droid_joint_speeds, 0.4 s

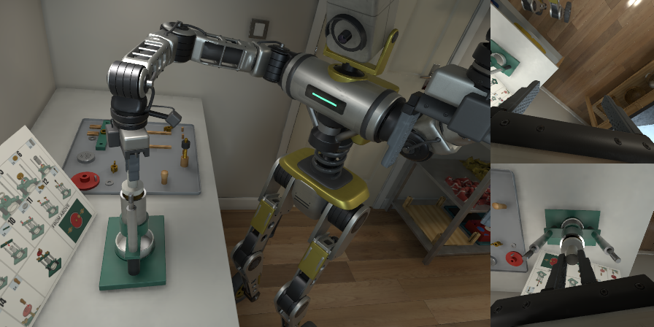R joints 100 27 -96 71 -81 91 -120, 543 -154 270, 0 0 -100, 27 96 0, 21. L joints -22 140 41 72 132 -108 17, 415 342 535, 0 0 -100, 0 100 0, 110. Torso joints 453. Base. Camera 813 385 739, -62 -53 -57, -72 67 17

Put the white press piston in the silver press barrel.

[-0.03, 0.01, -0.01, 0.03, -0.02, -0.04, 0.01, 0.86, 0.00, 0.00, 0.00, 0.00, 0.00, 0.00, 0.00, 0.00, 0.000, 0.000, 0.000, 0.000]
